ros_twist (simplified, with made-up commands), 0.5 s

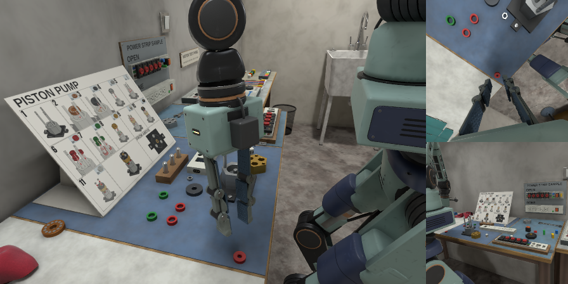R 262 292 86, -11 6 -99, -50 -87 0, 31. Base. Camera 158 589 368, 37 -82 -44, -92 -40 -3

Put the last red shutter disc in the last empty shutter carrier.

twist: {linear: {x: -0.012, y: 0.007, z: -0.028}, angular: {x: 0.00, y: 0.00, z: 0.02}}
gripper: {position: 0.031}
cmd_vel: {linear: {x: 0.000, y: 0.000}, angular: {z: 0.000}}
